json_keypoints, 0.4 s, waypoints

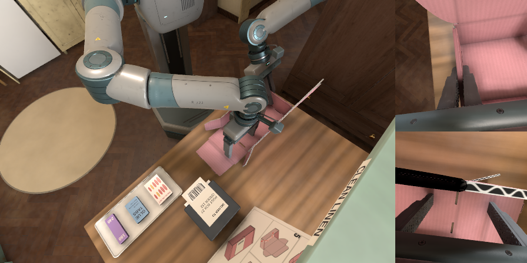R 709 -88 24, 7 1 -100, 21 -98 0, 110. L 629 116 35, 54 12 -83, 20 -98 -1, 9. Base. Camera 870 -313 633, -41 18 -89, 51 86 -6
{"right": {"points": [701.4, -89.6, 143.9, 695.4, -24.4, 24.1, 723.0, -151.7, 24.2]}, "left": {"points": [564.1, 101.6, 134.7, 632.1, 102.4, 34.8, 626.3, 130.4, 35.2]}, "base": [0.0, 0.0, 0.000]}

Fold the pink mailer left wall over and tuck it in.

{"right": {"points": [680.3, -27.5, 219.7, 682.1, 4.9, 99.5, 696.4, -59.9, 100.6]}, "left": {"points": [562.7, 102.2, 131.9, 630.4, 103.2, 31.9, 625.0, 129.5, 32.1]}, "base": [0.1, 0.0, 0.000]}
